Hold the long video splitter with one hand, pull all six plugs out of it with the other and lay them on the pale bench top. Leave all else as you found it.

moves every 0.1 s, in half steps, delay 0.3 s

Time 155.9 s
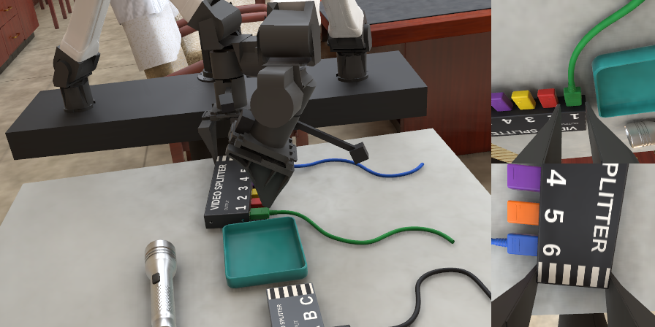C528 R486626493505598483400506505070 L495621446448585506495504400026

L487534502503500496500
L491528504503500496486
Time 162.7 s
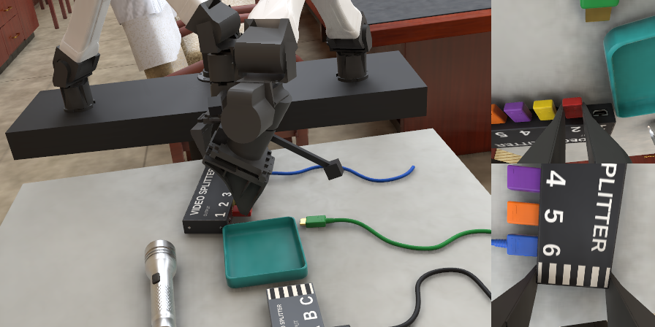C528 R480628491499599483401502515070 L490626449452587510487504401019

R466568551527486517500 L523432486490514555500
R459582560533488520500 L516470493489512539500
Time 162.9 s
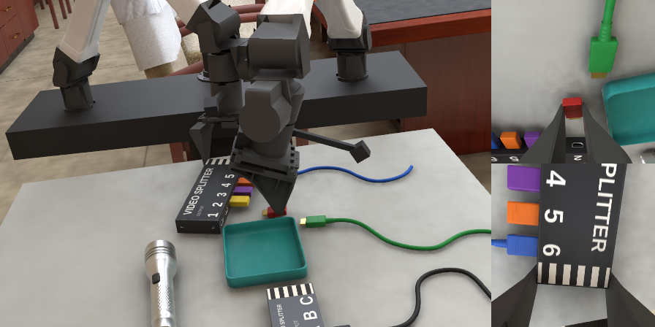C528 R480627491500599483402503520070 L513626447470595507497507400019

R454586565 L530520505495504517500
L532548512503500509500
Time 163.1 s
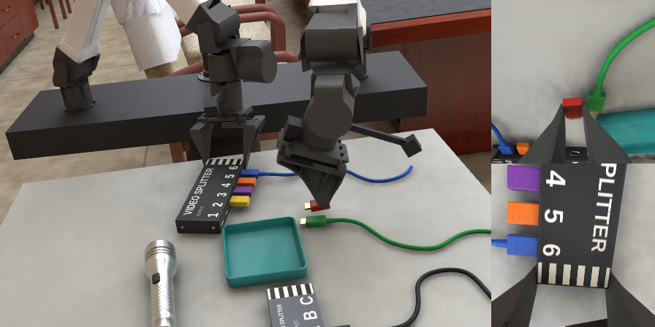C528 R481627490501598482402504518070 L517621445452587507492504400019

R453584561535492520500 L523544510
L513534504
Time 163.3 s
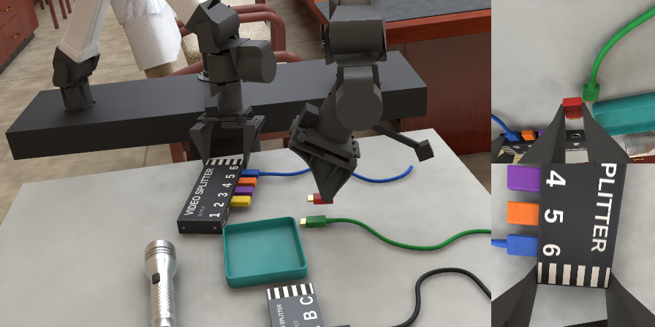C528 R481627490501598482402504517070 L519623446447584507490502401019

L507526507
L503520509504500501500
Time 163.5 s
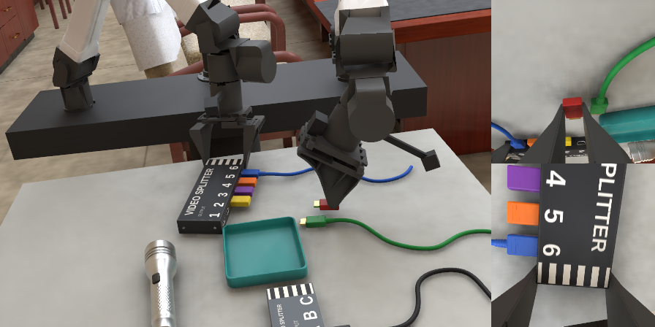C528 R481627490501598482402504518070 L521626447446584508490502401019

hold
hold
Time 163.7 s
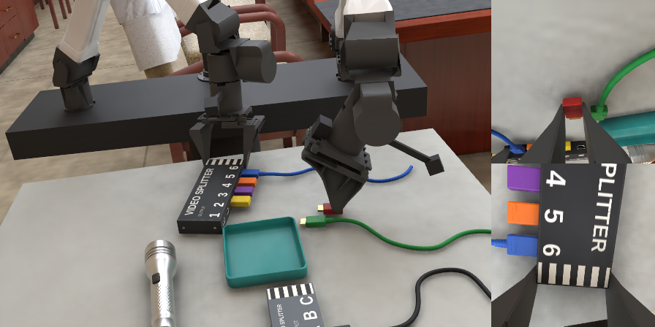C528 R481627490501598482402504517070 L522627447446584507490502401019

L501514504504500501510
L501514504504500501508
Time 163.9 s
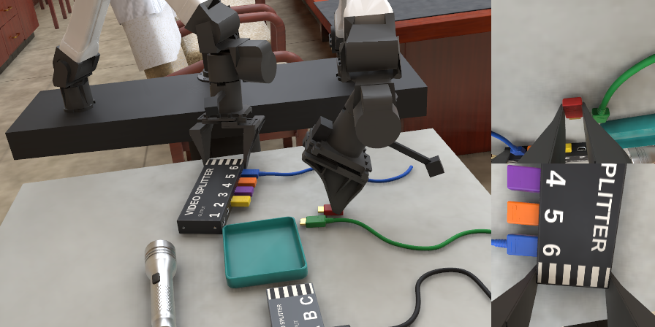C528 R481627490501598482402504517070 L522628447446584507490502401019

hold
hold
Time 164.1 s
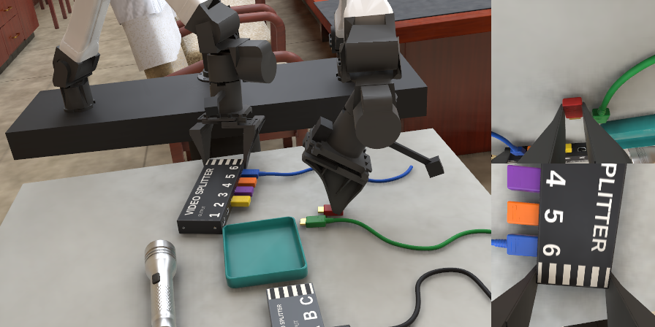C528 R481627490501598482402504517070 L522628447446584508490502401027

L500502502
L487470496500500502500
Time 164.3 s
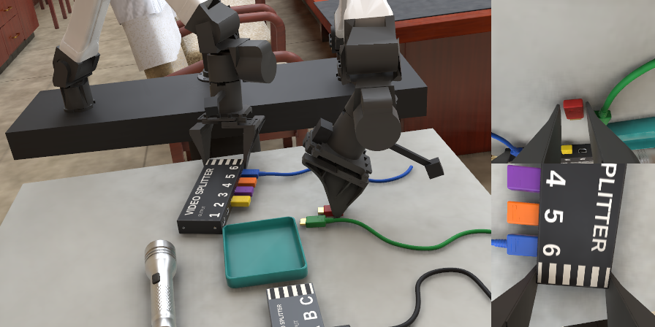C528 R481627490501598482402504517070 L522628447446584508490503401027

L474436489495502503500
L451424491493502507500
L429428501492504511500
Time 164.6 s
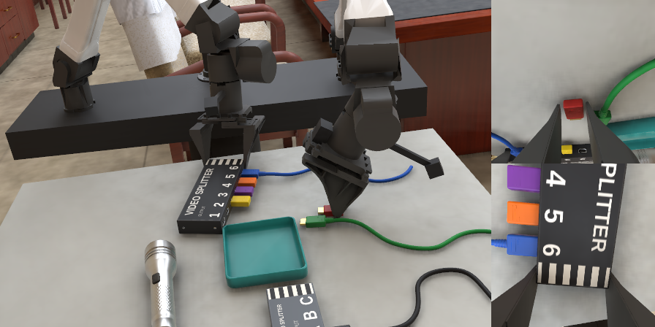C528 R481627490501598482402504517070 L522628447446584508490503401027

L410448514496506513500
L402468525498508514500
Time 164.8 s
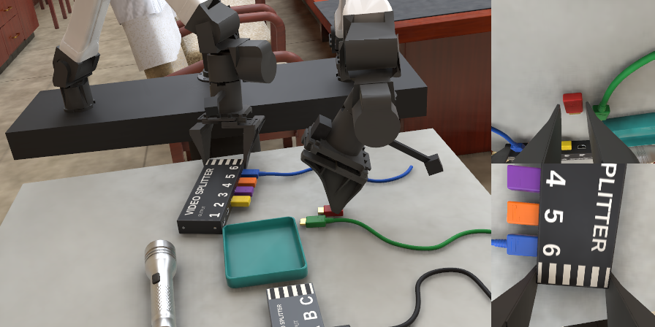C528 R481627490501598482402504517070 L520624447446584509489503401027

L401484533499508514500
L404492536502506513500
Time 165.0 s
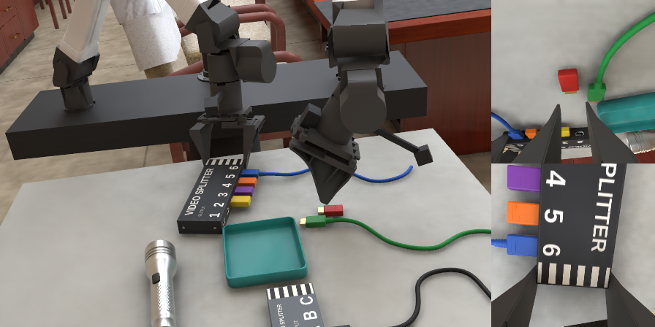C528 R481627490501598482402504517070 L513619447443582508488502401027

L417502532502506511500
L430510526504504509500
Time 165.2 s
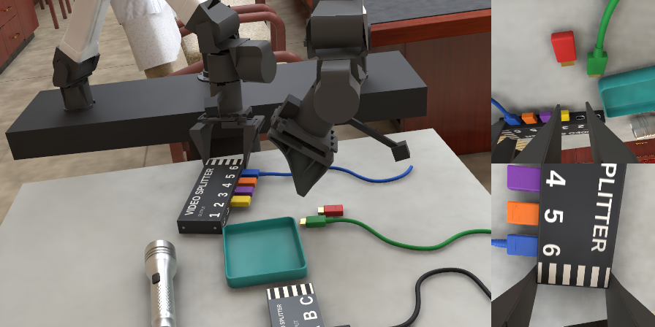C528 R481627490501598482402504517070 L504617450440580509485501401027

L447514523505502505500
L462520520506502503500
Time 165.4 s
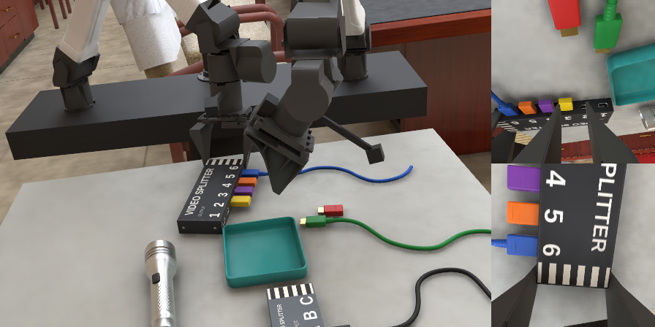C528 R481627490501598482402504517070 L496618453438578512483501401027

L477522516
hold
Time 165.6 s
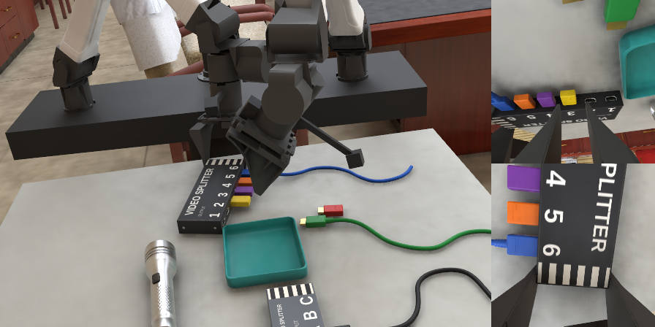C528 R481627490501598482402504517070 L490619455437576513482502402027

hold
hold
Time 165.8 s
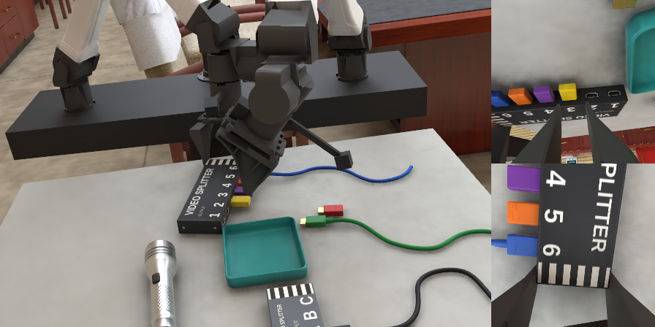C528 R481627490501598482402504517070 L487620456436576514481502402027

R449586560535496520500 L498528512507500497500
R445586559535500520500 L498538512507502493500
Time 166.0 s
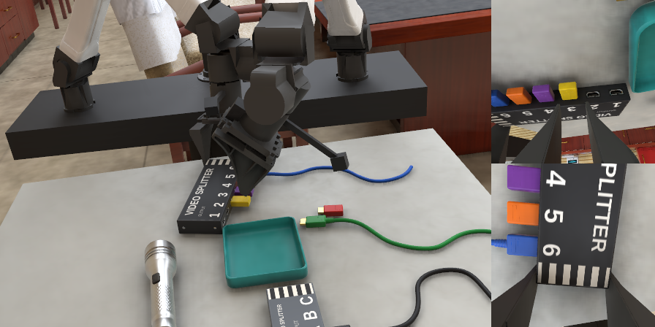C528 R481627490501598482402504517070 L487620456436576513481502402027

R444586561 L492544511
R444586561535500520500 L486542508
L486532501
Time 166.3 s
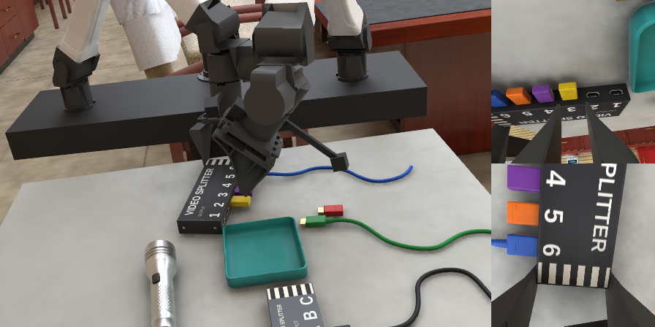C528 R481627490501598482402504518070 L487621456437576514481503402027

L489524502500500498485
hold
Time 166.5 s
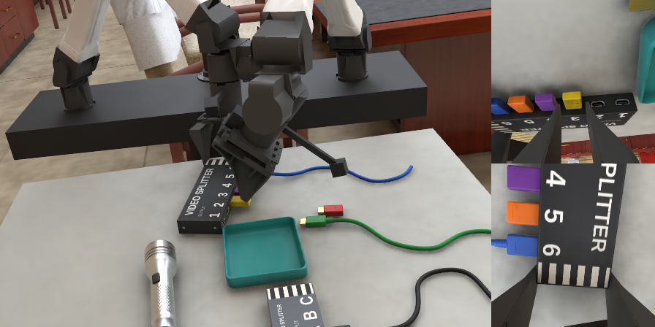C528 R481627490501598482402504518070 L486624457438577516481505402027

hold
hold
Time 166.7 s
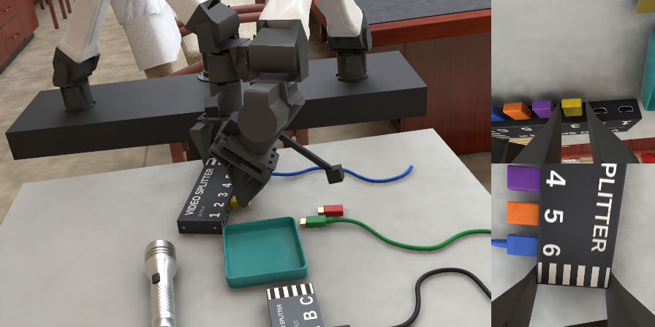C528 R481627490501598482402504518070 L485626457438577516480504402026

hold
L497518504502500498490
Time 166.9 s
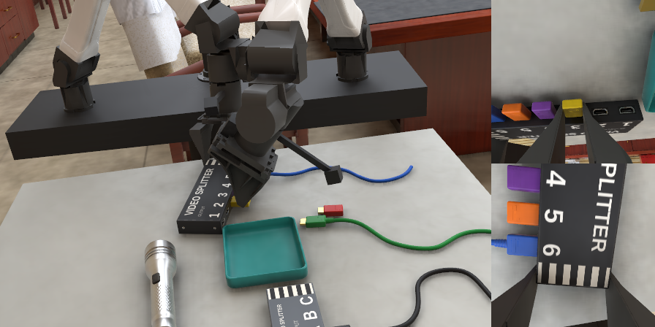C528 R481627490500598482402504518070 L486626457438577515481505402019

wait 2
R354592588543522552500 L558522496500492478500
R281598609553540579500 L620526489500484457500
R270598613554542583500 L679534487502478433500
R292594605551538576500 L721532481502474421500
R375576575538520548500 L677488477499484459500
R453558548525506521500 L619446471495496503500
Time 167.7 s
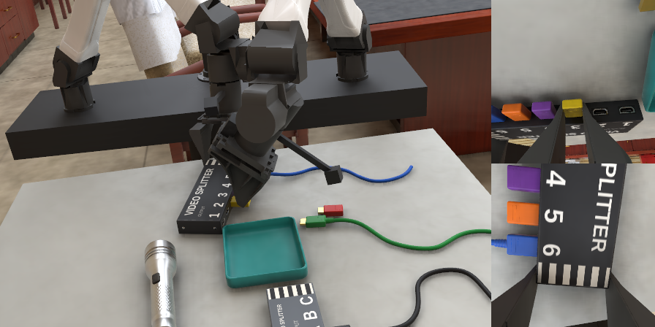C528 R480628491499599483402503519070 L487626457440579515482505402019

R448568552527508521500 L590464461496498513500
R415586564535512531500 L569498457493496507500
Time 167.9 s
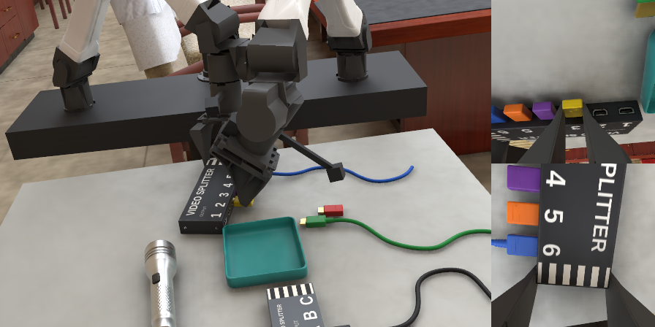C528 R482627490502598483401505515070 L491626456442580516482506402019

R392592572540518540500 L551524463493496495500
L548536468494498491500
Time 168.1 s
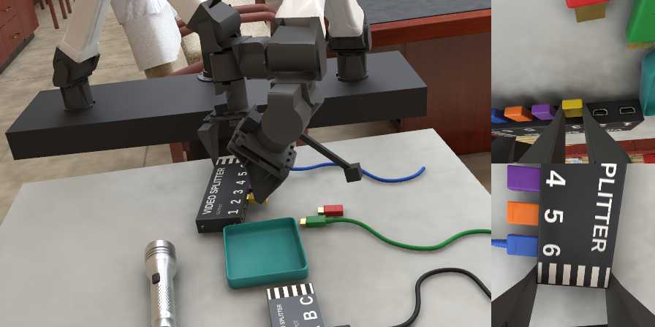C528 R488626489510597480401512510070 L496624456435574518480506402019

L548544470
L548548472494496487500
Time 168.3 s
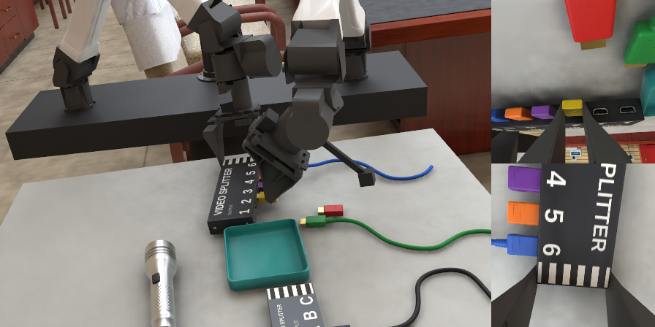C528 R489626489511597480401513509070 L497625455433572518480507402019

L548550472
hold
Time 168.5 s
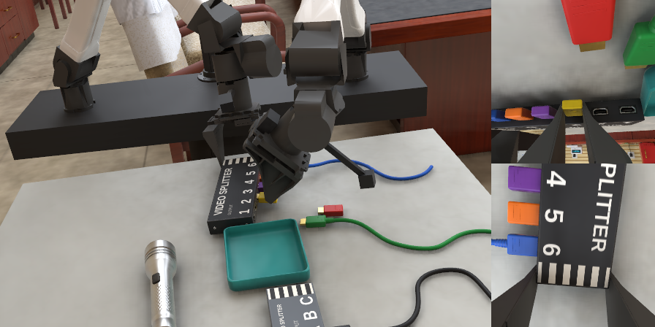C528 R489626489511597480401513509070 L497625455432571519480507402019

hold
R435550543523514531500 L499526492492494488500
R476516518507510519500 L459508511491494492500
R488510512505512517500 L454504516489494492500
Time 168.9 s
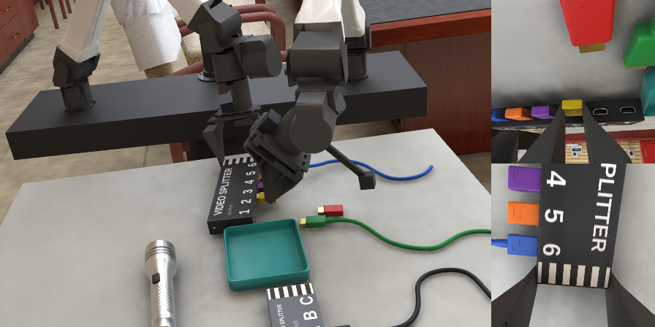C528 R489626489511597480401513509070 L497625455432571519480507402019

R489512514506512511500 L478502510492494488500
R457534527517516517500 L516508503497494483500
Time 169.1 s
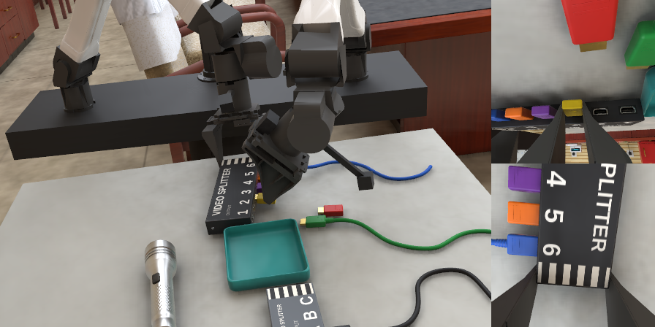C528 R487626489506598479401508509070 L494625456432571517482506402019

R416558540525520529500 L547518496500494476500
R411562543527520531500 L551520497500494478500
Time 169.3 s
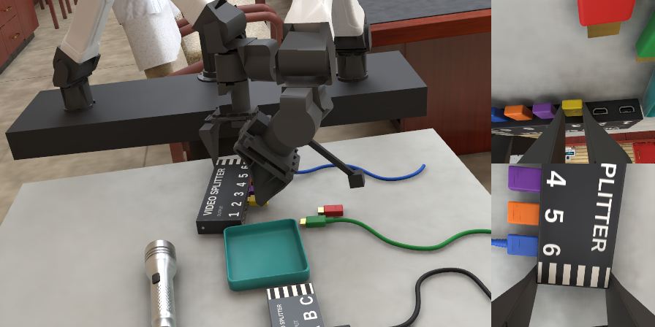C528 R486626489501598479401504513070 L492626457433573514485505401019

R411560543 L547518498500496478500
hold
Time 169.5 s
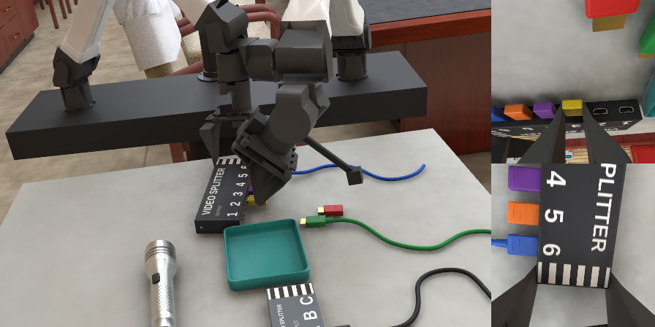C528 R485626489501598480401503513070 L493626457434574513486505401019

hold
R315574581541542568500 L592528494500488464500
R242584612552558597500 L629536493503482450500
R229584618553560601500 L638538492503482448500
R230580614
R232576612
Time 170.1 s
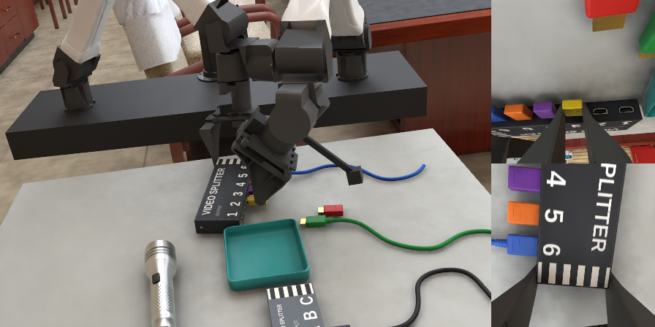C528 R485627490500598481401502514070 L493626457434574513486505401019

hold
R500500500500500500500 L500500500500500500500
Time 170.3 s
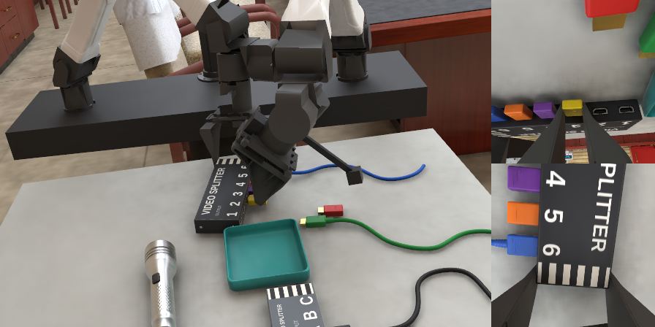C528 R484627490499598482401502514070 L494626457435574513486505401019

hold
hold
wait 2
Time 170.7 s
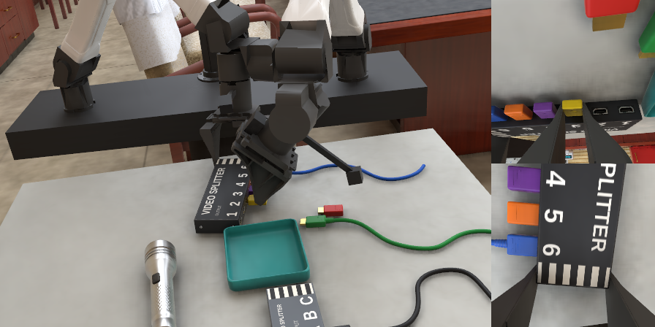C528 R486626488501598479401504514070 L493626456433573513486505401019

R451562544525504519500
R410604571539508533500 L518504501501498492500
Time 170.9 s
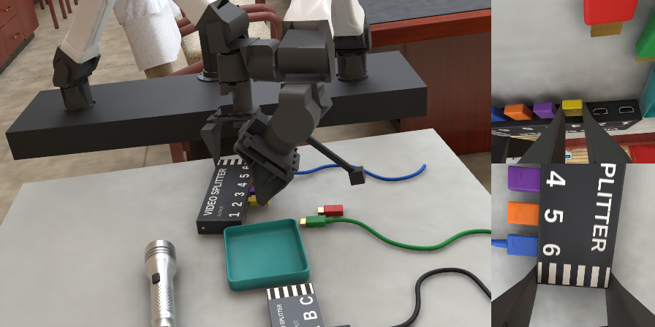C528 R486627489501598481401504513070 L494626456434574513487505401019

R335616594549530557500 L576518493501490472500
R262620614556552583500 L646532488504482446500
R245622617557558588500 L721540489504472419500
R264618612557556581500 L770534492506468408500
R354602588545516555500 L661478488501486470500
R445586569532482528500 L506430491498516534500
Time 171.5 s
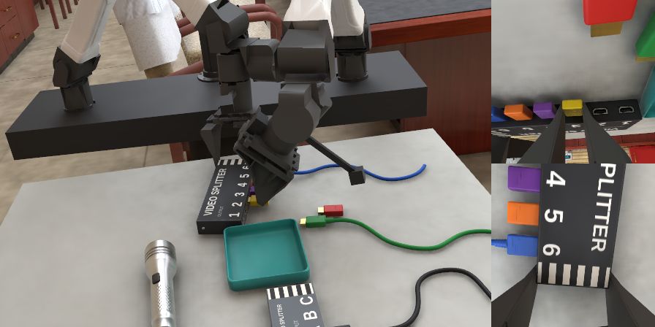C528 R485628490500598482401503516070 L497626456437577512488505401019

R455592571534476526500 L411444488496528556500
R445606578538482527500 L402488478494522544500
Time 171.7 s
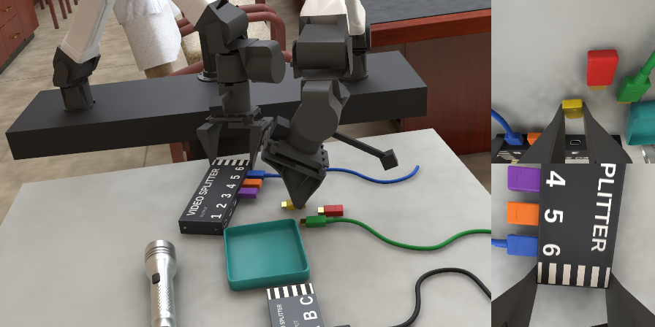C528 R482628489499598482403503525070 L520628452456590505501506400019

R437610580541488530500 L438536483500510520500
L470556495505502507500
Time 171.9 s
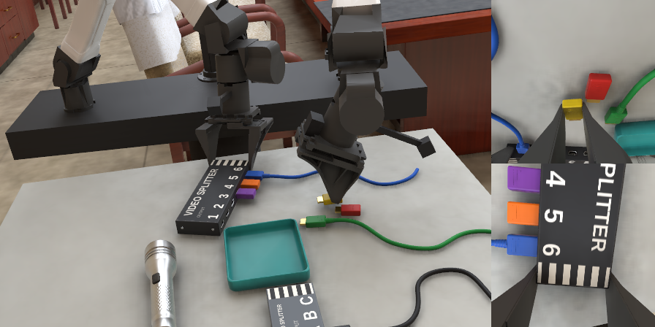C528 R484627489500598480402504521070 L517622453443582509493506400019

L489550504506500501500
L494540511506500501500
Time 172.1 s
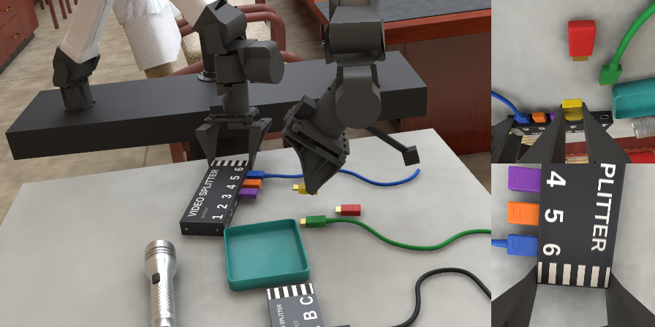C528 R484627489500598480402504520070 L509621450434575510487502401019

L495528515
hold
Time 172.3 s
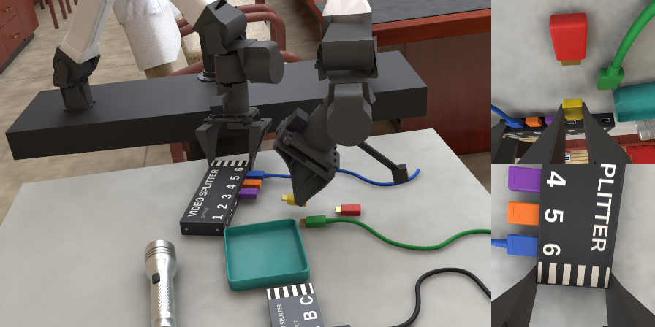C528 R484627489500598480402504520070 L507626450434574512487504401019

L495522515
hold
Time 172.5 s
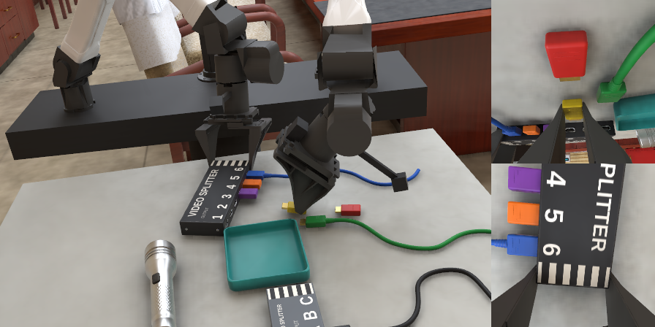C528 R484627489500598480402504520070 L507628450434574512487504401019

L495522515506500499510
L495522515506500499508
L496516513
